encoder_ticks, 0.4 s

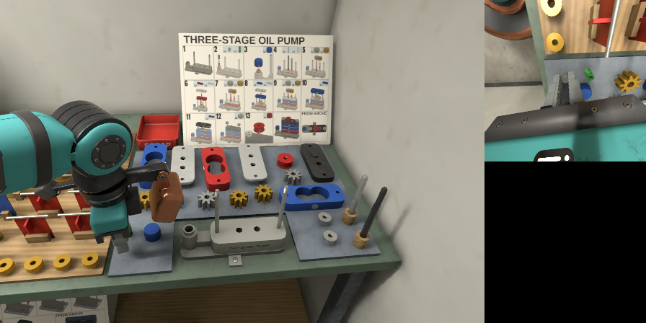R joints -7 -20 125 0 74 33, 444 46 40, 0 0 -100, 45 89 0, 13. Camera 337 -333 512, 57 53 -63, 71 -70 5
1971,1825,3471,2051,2894,2426,13

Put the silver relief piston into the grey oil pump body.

1985,1901,3359,2050,2932,2227,9
